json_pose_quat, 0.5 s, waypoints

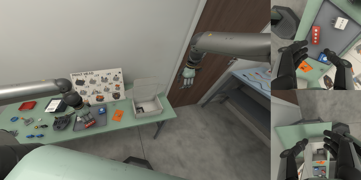R 668 -217 265, 0 0 -100, -93 -38 0, 44, tips 0 -32 145, 23 30 147, 0 30 147, -23 30 147. L 361 411 102, 1 0 -100, 68 73 0, 45, tips 0 32 145, 23 -30 146, 0 -30 147, -23 -31 147. Base. Camera 133 18 719, 66 13 -74, 20 -98 0
{"right": {"position": [0.668, -0.217, 0.265], "rotation": [0.003, -0.830, 0.557, 0.000], "gripper": 0.044, "thumb": [0.000, -0.032, 0.145], "index": [0.023, 0.030, 0.147], "middle": [0.000, 0.030, 0.147], "ring": [-0.023, 0.030, 0.147]}, "left": {"position": [0.361, 0.411, 0.102], "rotation": [0.003, 0.364, 0.931, 0.001], "gripper": 0.045, "thumb": [0.000, 0.032, 0.145], "index": [0.023, -0.030, 0.146], "middle": [0.000, -0.030, 0.147], "ring": [-0.023, -0.031, 0.147]}, "base": [0.000, 0.000, 0.000]}

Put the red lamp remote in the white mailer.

{"right": {"position": [0.668, -0.217, 0.264], "rotation": [0.003, -0.830, 0.557, 0.001]}, "left": {"position": [0.340, 0.452, 0.093], "rotation": [0.001, 0.365, 0.931, 0.005], "index": [0.023, -0.031, 0.146], "middle": [0.000, -0.031, 0.146], "ring": [-0.023, -0.030, 0.147]}}
